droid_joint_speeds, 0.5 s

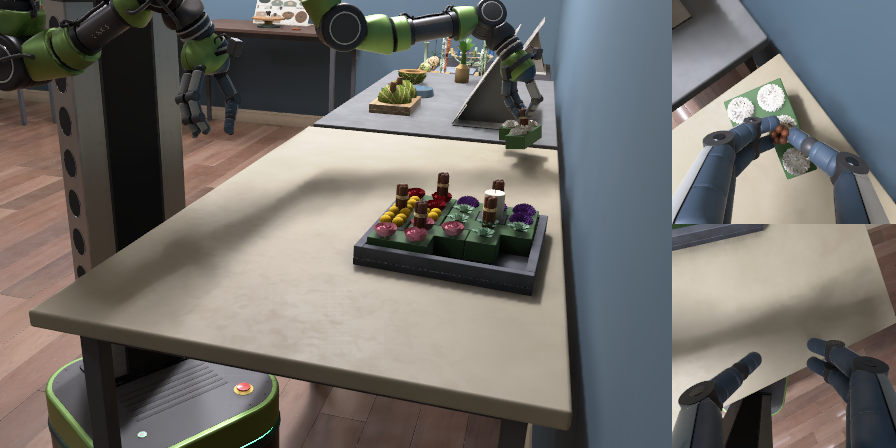R joints -27 -15 136 26 -98 105, 364 -55 176, 33 -9 -94, 23 -96 17, 49, tips 0 -34 146, 12 33 147, -12 32 146. L joints 60 25 74 33 -68 98, 436 761 118, 7 38 -92, 98 -18 0, 8, tips 0 12 142, 12 -13 146, -12 -14 146. Torso joints 685. Base. Camera 1327 -655 435, -69 63 -36, 67 74 3

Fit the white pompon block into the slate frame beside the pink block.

[0.00, 0.00, 0.00, 0.00, 0.00, 0.00, 0.61, 0.000, 0.000, 0.000, 0.000, 0.000, 0.000, 0.000, 0.000, 0.000, -0.16, -0.07, 0.48, -0.04, -0.39, 0.18, 1.00, 0.000, 0.000, 0.000, 0.000, 0.000, 0.000, 0.000, 0.000, 0.000, 0.000, 0.000, 0.000, 0.000]
